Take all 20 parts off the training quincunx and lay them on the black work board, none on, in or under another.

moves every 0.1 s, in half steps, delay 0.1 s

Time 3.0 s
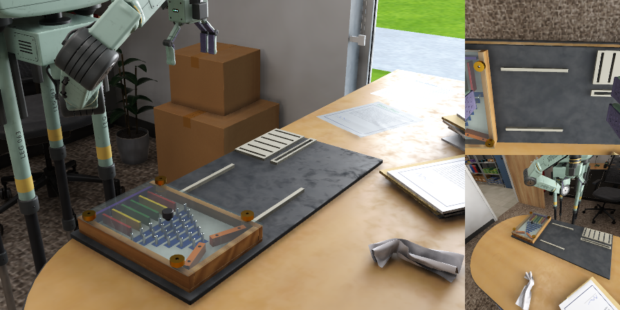C525 R473587588500600500563500578120e428570524

hold
B500501498
B499505493
B499511485
B498517477
B498522470
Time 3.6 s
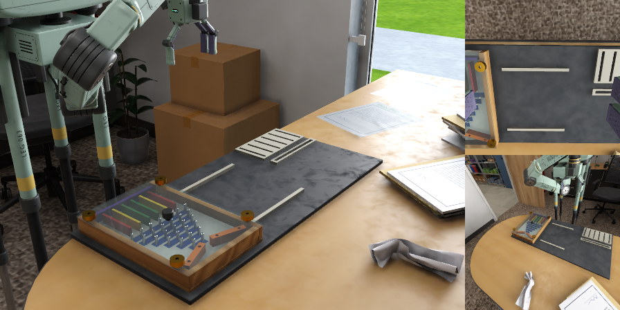C525 R473587587500600500565500576120e426570524

B497527463
B497530458
B497534453
B497537448
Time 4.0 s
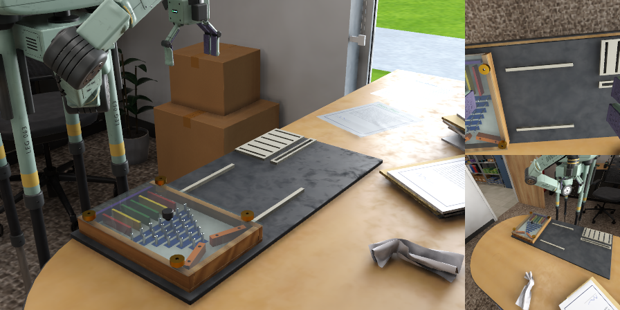C525 R474587585500600500572500569120e420570526

B496539445
B496542441
B497542442
B497544440
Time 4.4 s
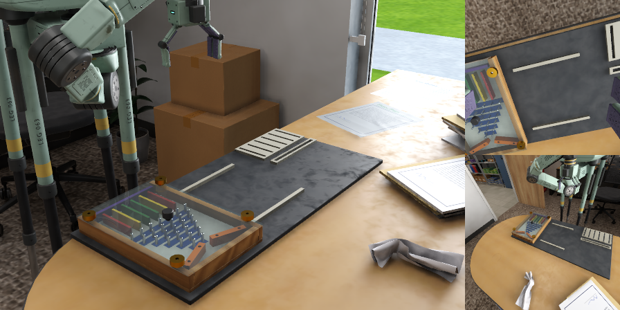C525 R474587580500600500583500556120e412570531

B497543440
B496540444
B496538446
B497537448
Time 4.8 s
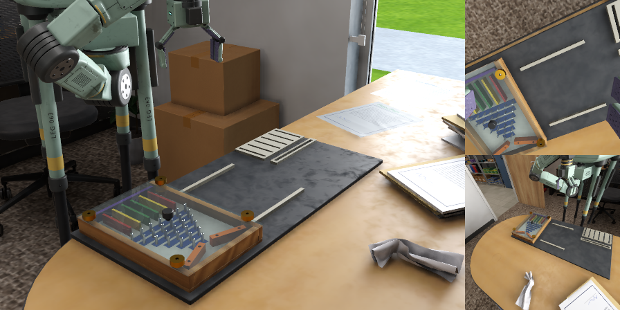C525 R474587575500600500591500541120e404570538

B497534454
B497531458
B497526464
B498520471
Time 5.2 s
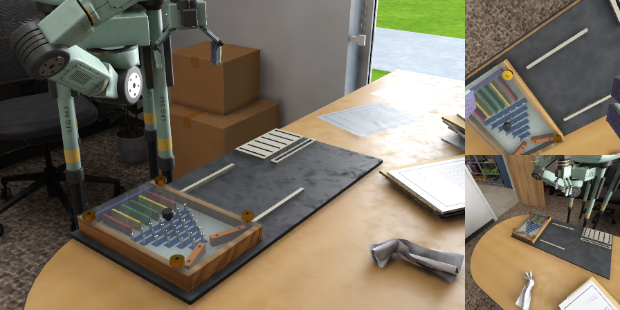C525 R473587571500600500596500527120e398570545

B498515478
B499511485
B500505493
hold
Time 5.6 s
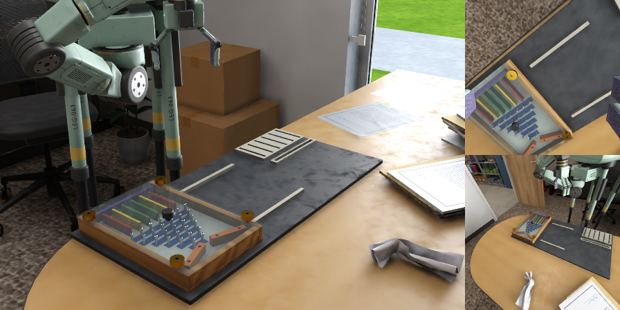C525 R472587570500600500598500520120e396570548

hold
hold
hold
hold
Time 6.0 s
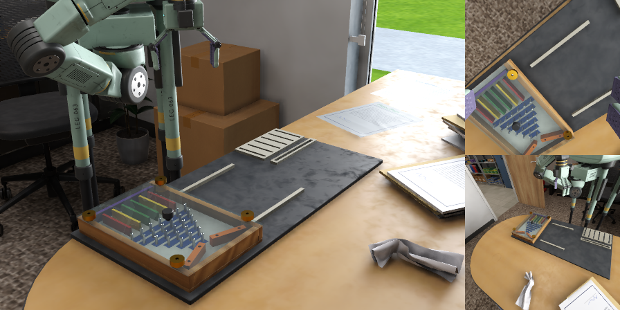C525 R472587569500600500598500520120e395570548

R493518492500532500460
R488534486500566500460
R487536485500582500460
R490530487500586500460
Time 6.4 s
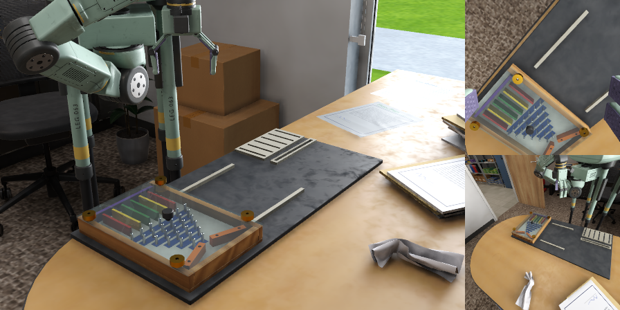C525 R470591568500600500600500496114e391568551

R491530489500592500460e464480534
R490528490499590498460e472492523
R490528487499590498460e478506510
R490528487500592500460e483516498
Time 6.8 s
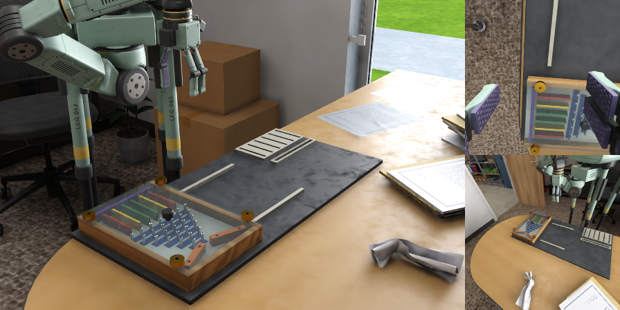C525 R468598565500600500576500435079e383564558

R491528489500590500468e484514500
R490528490500590500500e483510503
R490528490500590500500e484514500
R491528489500592500500e486514499
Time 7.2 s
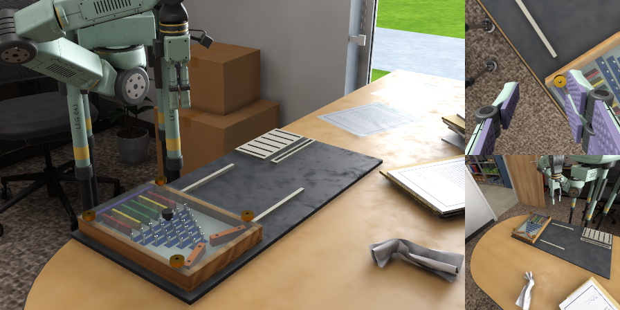C525 R466604563500600500518500402042e379567559

R491528489500592500500e483506507
R490528487500590500500e485508506
R489528488500592500500e486522496
R491528489500592500500e487514501
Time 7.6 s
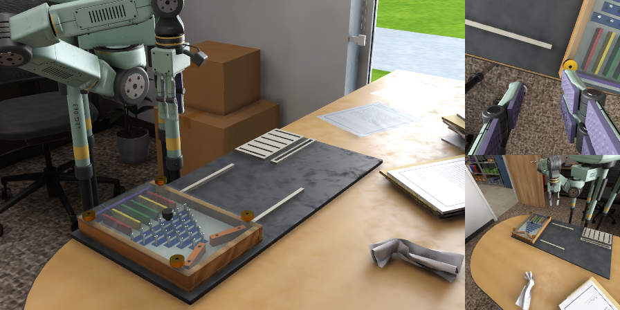C525 R464610560500600500451500413038e376569559

R491528489498592501500e486510504
R490528490498592501500e488512503
R490528487500592500500e486510504
R491528489500592500500e487514501
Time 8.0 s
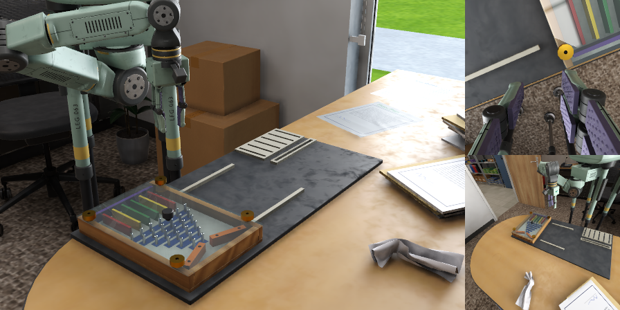C525 R462616558500600500407500464038e374572560

R490528490500592500500e488514503
R490530490500592500500e486512504
R490528487500592500500e488516500
R490528487498590501500e489508504
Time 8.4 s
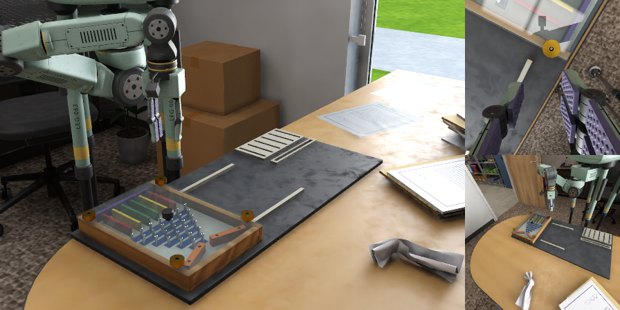C525 R460623555500600501405500531038e371575560

R489532488498590501500e488514503
R488536486500586500500e487512505
R486544483500562500500e484508509
R485546481500538500500
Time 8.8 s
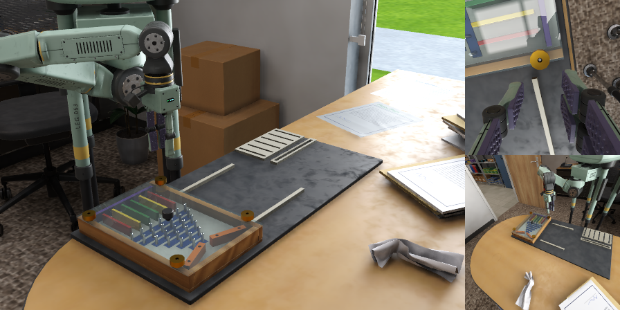C525 R458630552500600500445500583038e368578561

R491528489500516500500
R498508497
hold
hold
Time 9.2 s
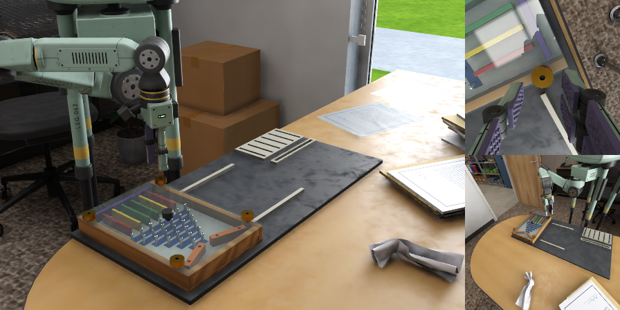C525 R456636550500600501460499592038e366578562

R497518499499516498500
R497534499499532498500
R498538501500526500500
R500536500500512500500
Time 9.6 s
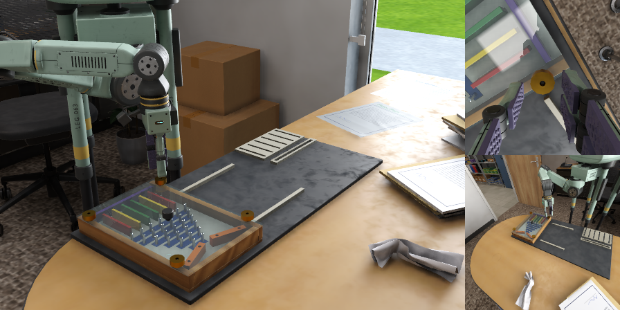C525 R455641550500600500474500596038e366578563

R500530500
R500522500
hold
R500502500
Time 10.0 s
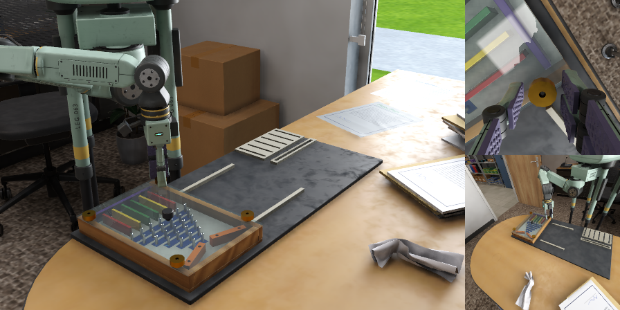C525 R455647550500600500476500597038e366579562

hold
hold
R500500500500500500482
hold
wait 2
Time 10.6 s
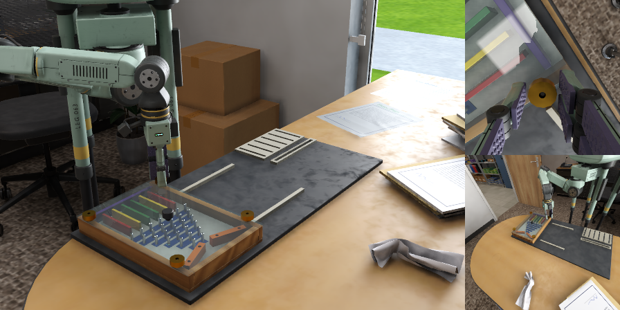C525 R455647550501600500476500597029e366580562

hold
hold
R499500503500500500493
hold
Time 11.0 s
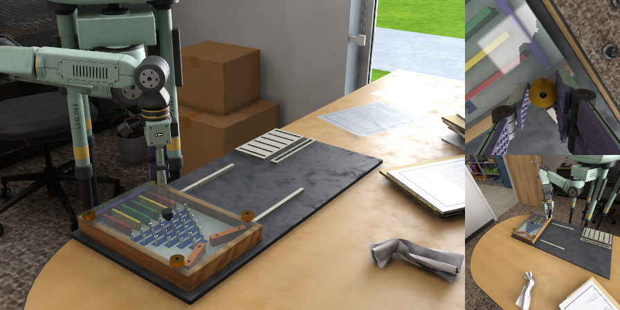C525 R455647550501600500476500597025e366580562

R499500503501476502500
R501500502501432502500e502532483
R499500503500400500500
R498500501500392500500
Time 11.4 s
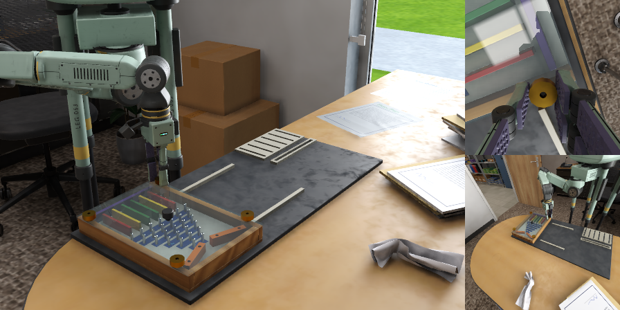C525 R455647550500600500447500585025e366582560

R498500501500388500500e501552481
R498500501500390500500
R498500501500388500500
R498500501500392500500
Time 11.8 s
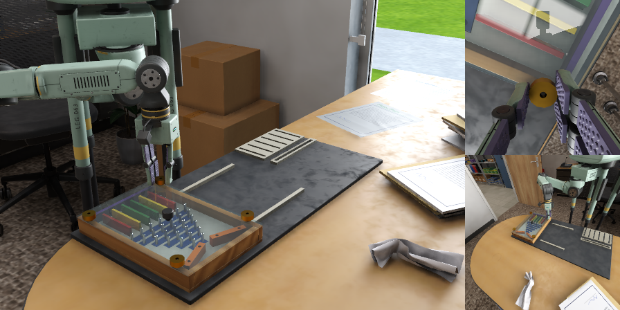C525 R455647550500600500402500518025e365593557

R500500500500390500500e506528490
R500500500500392500500e501508497
R500500500500392500500
R499500498500392500500e500502500
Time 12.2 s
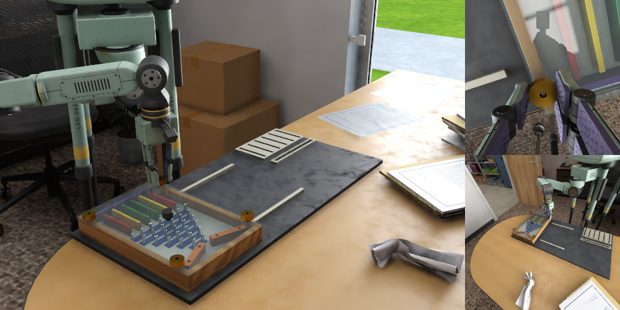C525 R455647550500600500419500441025e366598555

R499500498500390500500e498498501
R500500500500390500500e502500499
R500500500500390500500e498496501
R500500500500390500500
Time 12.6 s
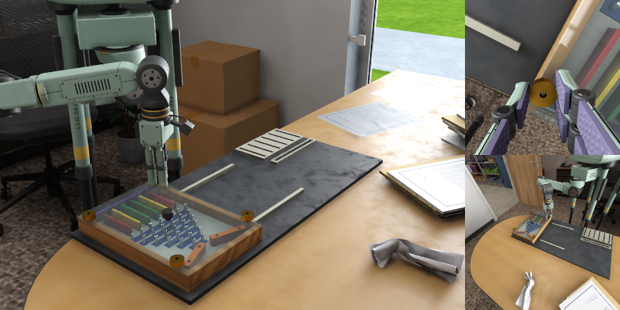C525 R455646550500600500488500401025e366599555

R500500500500390500500e501492502
R500500500500392500500
R500500500500392500500e499492503
R502500499500390500500e500496500
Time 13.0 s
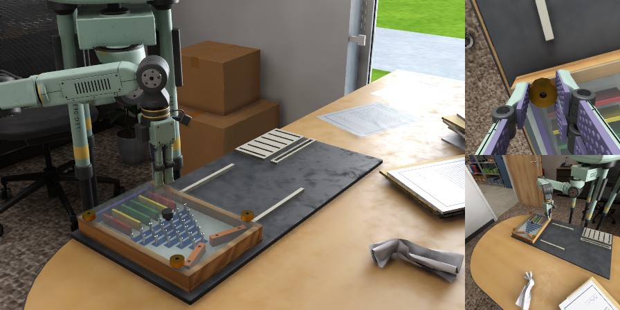C525 R455646550500600500564500423025e366599554

R502500499500390500500
R500500500500390500500e498500501
R500500500500390500500
R501500502500390500500e499492503
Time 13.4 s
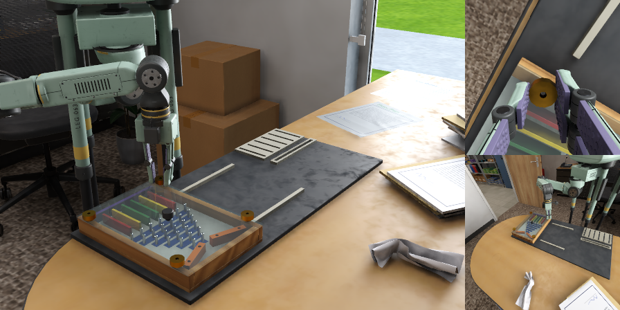C525 R455646550500600500600500494025e366599554

R501500502500390500500e503494501
R501500502500390500500e500500500
R501500502500390500500e498500501
R501500502501390502500
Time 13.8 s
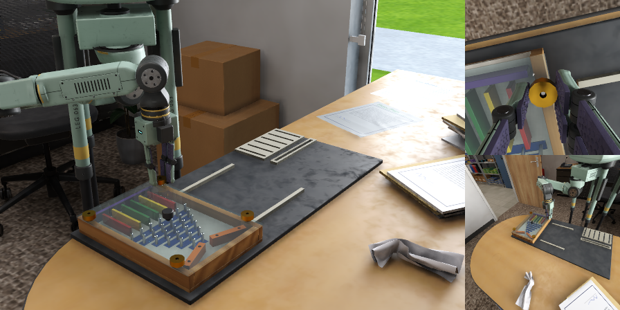C525 R455646550500600499573500569025e366599555

R501500502501414502500
R501500502500458500500e501508497
R499500503500488500500
hold
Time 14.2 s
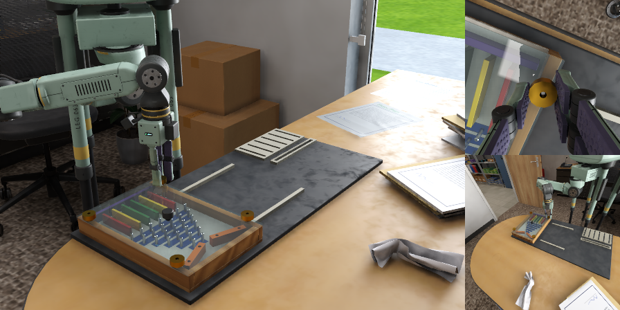C525 R455646550500600499531501595025e367601554

hold
R499500503500500500515
R499500503500500500511
hold
hold
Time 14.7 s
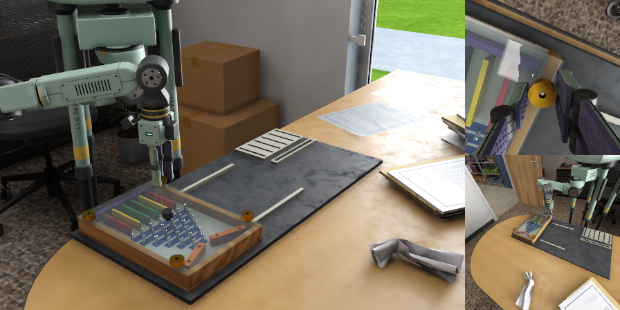C525 R455646550500600499531500595030e366601554

hold
hold
R501500497500526500500
R499500498500570500500
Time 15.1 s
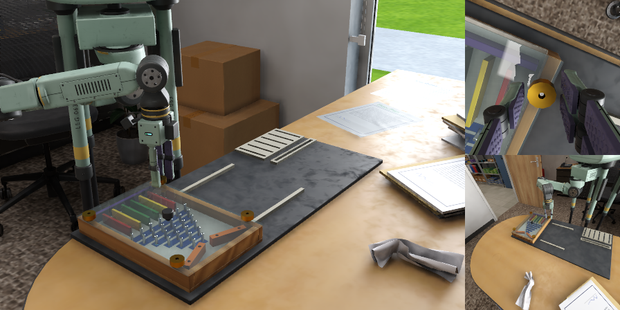C525 R455646550500600499533500594036e366601554

R500500500500600500500
R500500500500612500500
R500500500502612499500
R500498500502610499500
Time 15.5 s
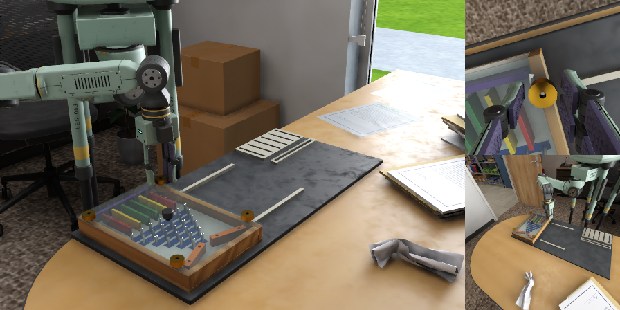C525 R455646550499600500588501548036e366594556

R500500500500612500500
R500500500500612500500e500448521
R500500500500612500500e500462516
R498498501500612500500e500486507
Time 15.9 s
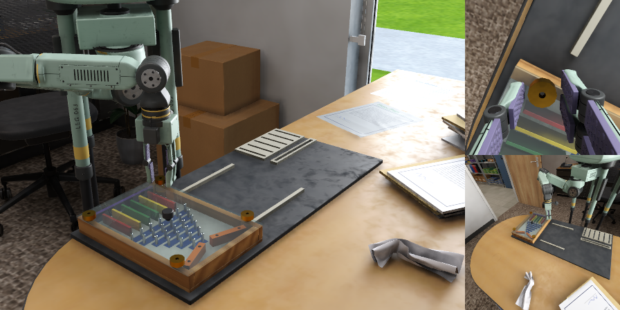C525 R455646550499600500595501467036e366584560

R500500500500612500500e498500501
R500500500500610500500e498500501
R500500500500610500500e498500501
R500500500500610500500e498500501
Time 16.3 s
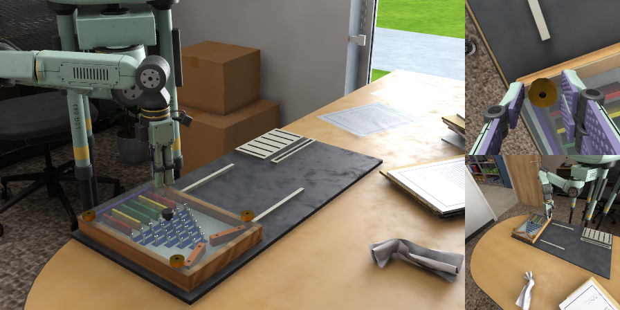C525 R455646550500600501539501408036e366582561

R500500500500610500500e498510497
R500500500498610501500e500500500
R500500500498610501500e499504498
R501500502500612500500e501496502
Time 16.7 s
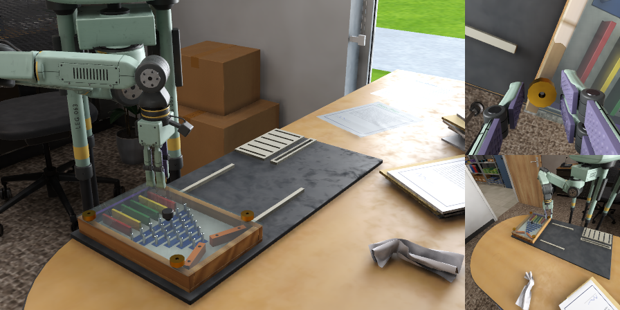C525 R455646550500600500458500409036e366582560

R501500502500612500500e502500499
R500500500500612500500e499496503
R500500500499612498500e498504501
R499500498500610500500e499496503
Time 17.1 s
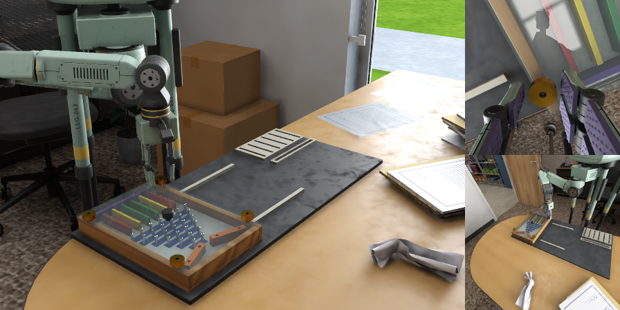C525 R455646550500600500405500470036e366582561

R500500500500588500500
R500500500500542500500
hold
hold
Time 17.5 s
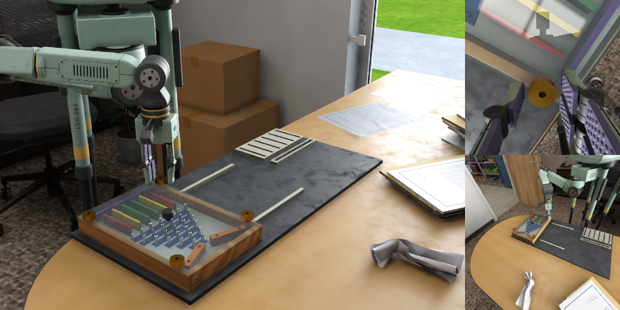C525 R455646550500600500402500519036e366580562

R500500500500500500484
hold
hold
hold
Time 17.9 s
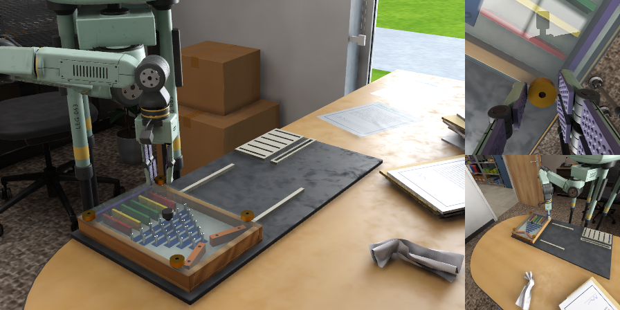C525 R455646550500600500402500519027e366580562

hold
hold
R499500498500500500493
R499500498500500500504
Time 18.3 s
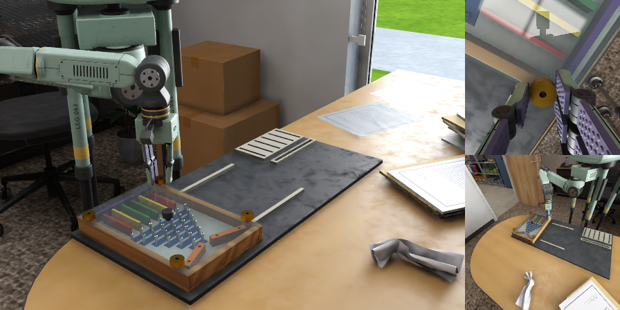C525 R455646550500600500402500519025e366580562

R499500498500492500500
R500500500500454500500
R500500500500412500500
R499500498500390500500e499554478
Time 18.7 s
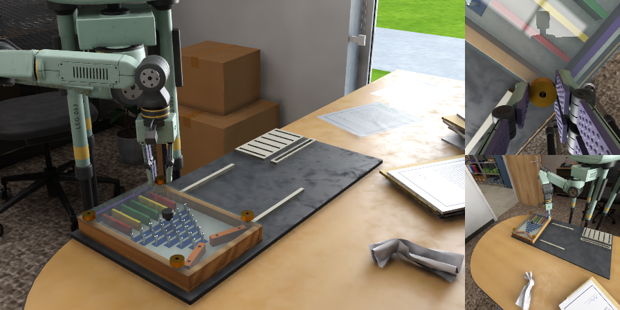C525 R455646550500600500400500496025e365582561

R499500498500388500500
R499500498500390500500
R500500500500390500500
R500500500500388500500
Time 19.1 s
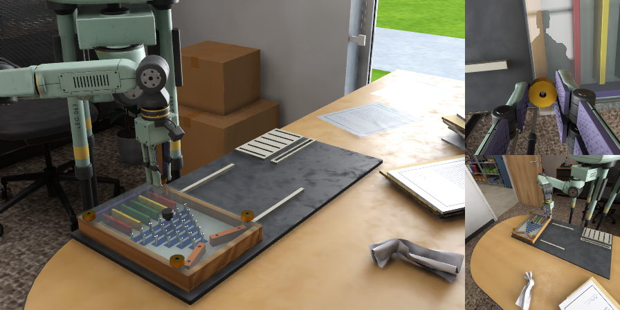C525 R455646550500600500435500424025e365592557

R500500500500388500500
R500500500500390500500e501508497
R500500500500388500500
R500500500500388500500e499492503
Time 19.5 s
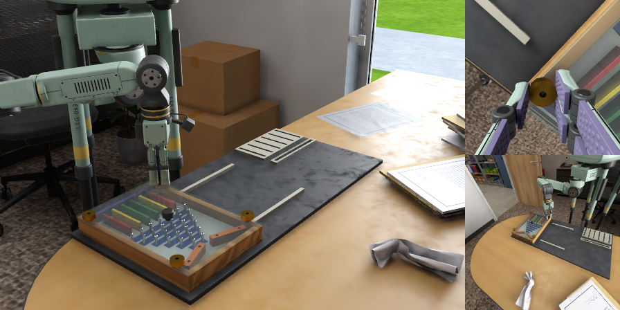C525 R455646550500600500513500401025e366599555

R500500500500388500500
R500500500500388500500e498498501
R500500500500390500500e499492503
R501500502500388500500e500500500
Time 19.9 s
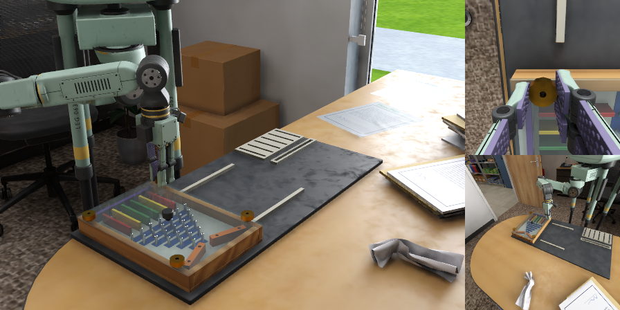C525 R455646550500600500582500443025e366599554

R501500502500388500500e500500500
R501500502500388500500e501508497
R501500502500390500500e499492503
R501500502500388500500e498500501
